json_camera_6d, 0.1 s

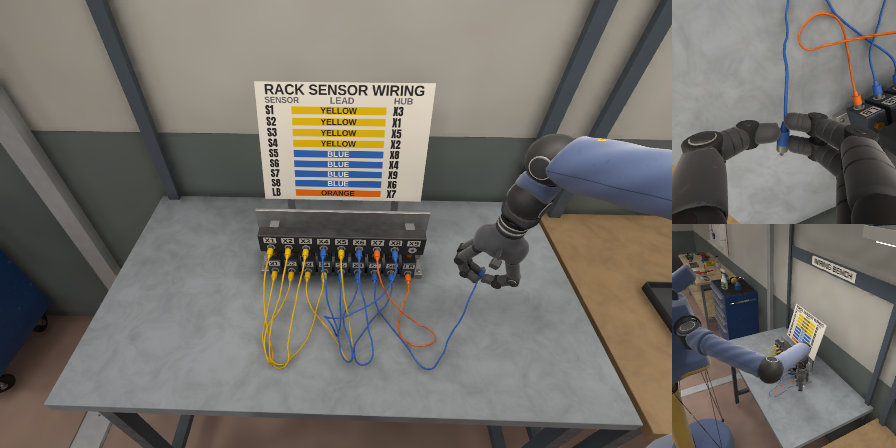R 348 131 901, -8 68 73, -84 -44 31, 5, tips 0 -16 158, 15 9 160, -15 14 159. Base. Camera 853, 0 -72 -70
{"arm": {"position": [0.348, 0.131, 0.901], "rotation": [-0.533, 0.588, -0.608, -0.842, -0.441, 0.312], "gripper": 0.005, "thumb": [0.000, -0.016, 0.158], "index": [0.015, 0.009, 0.160], "middle": [-0.015, 0.014, 0.159]}, "base": [0.000, 0.000, 0.000]}

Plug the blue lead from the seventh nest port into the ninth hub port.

{"arm": {"position": [0.288, 0.125, 0.884], "rotation": [-0.320, 0.648, -0.691, -0.932, -0.344, 0.109], "gripper": 0.000, "thumb": [0.000, -0.002, 0.150], "index": [0.015, -0.002, 0.153], "middle": [-0.015, 0.003, 0.154]}, "base": [0.000, 0.000, 0.000]}
